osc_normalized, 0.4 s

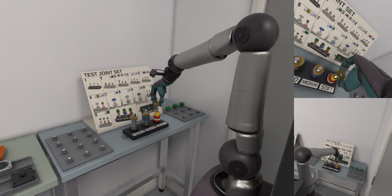R 492 -165 111, 0 0 -100, 94 -35 0, 29, tips 15 25 124, 24 68 125, 7 69 125, -10 43 56, -22 42 51. Base. Camera -28 547 428, 61 -73 -32, -76 -64 3

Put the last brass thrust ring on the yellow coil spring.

[-0.002, -0.001, -0.010, 0.000, 0.000, 0.000, 0.71, 0.000, 0.000, 0.000, 0.000, 0.000, 0.000, 0.000, 0.000, 0.000, 0.000, 0.000, 0.000, 0.000, 0.000, 0.000, 0.000, 0.000, 0.000]
